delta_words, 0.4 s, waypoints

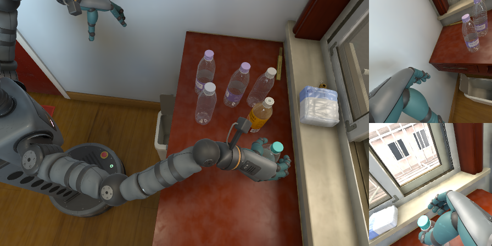R 263 570 195, 63 53 56, 67 0 -75, 54, tips 15 11 125, 21 80 126, 4 79 125, -12 80 122, -28 80 109. L -234 537 595, 0 100 0, -79 0 -62, 96, tips 15 12 123, 21 -106 124, 4 -106 125, -13 -107 122, -28 -104 102. Camera 1609, 3 90 43, 100 -3 0

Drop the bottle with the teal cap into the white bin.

R right 20 down 20 away 16 tipnear 1 close 13t500504500i500491500m500492500r500492500l500492500 L right 0 tipaway 0
